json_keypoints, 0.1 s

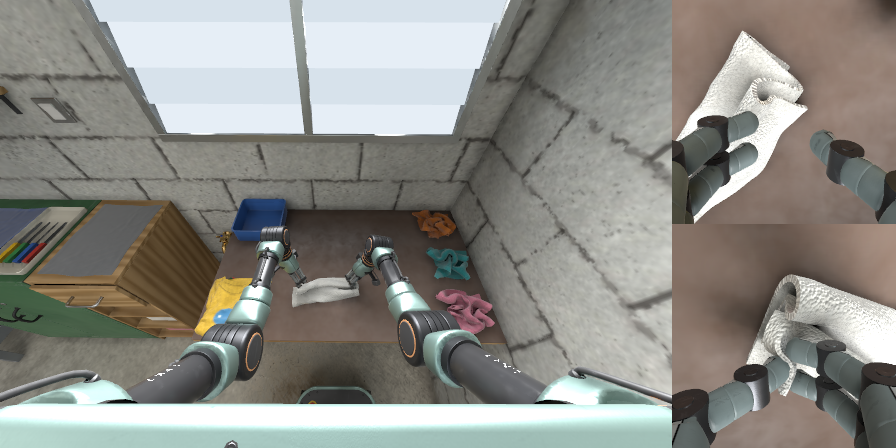R 526 -72 38, -3 28 -96, -52 82 25, 0, tips 0 -5 141, 12 9 145, -12 9 145. L 514 152 80, -8 -13 -99, 71 69 -15, 34, tips 0 26 146, 12 -25 147, -12 -25 147. Base. Head 0 50. Camera 131 0 857, 64 0 -77, 0 -100 0
{"right": {"points": [529.5, -105.0, 153.5, 530.8, -80.1, 35.7, 520.5, -63.7, 40.8], "thumb": [0.0, -4.7, 141.1], "index": [11.5, 9.3, 145.0], "middle": [-11.5, 8.8, 144.7]}, "left": {"points": [523.5, 168.2, 198.4, 533.1, 170.9, 75.8, 494.9, 133.9, 83.8], "thumb": [0.0, 25.9, 145.7], "index": [11.5, -24.7, 147.1], "middle": [-11.5, -25.0, 146.9]}, "base": [0.0, 0.0, 0.000], "head": [0.001, 0.874]}

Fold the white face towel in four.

{"right": {"points": [529.3, -105.1, 153.5, 530.7, -80.1, 35.7, 520.4, -63.7, 40.8], "thumb": [0.0, 15.7, 128.4], "index": [11.5, -11.4, 134.7], "middle": [-11.5, -10.7, 134.5]}, "left": {"points": [533.0, 166.3, 191.0, 541.9, 167.0, 68.2, 498.6, 135.2, 77.0], "thumb": [0.0, 26.4, 145.9], "index": [11.5, -24.9, 147.2], "middle": [-11.5, -25.3, 147.0]}, "base": [0.2, 0.0, 0.000], "head": [0.001, 0.872]}
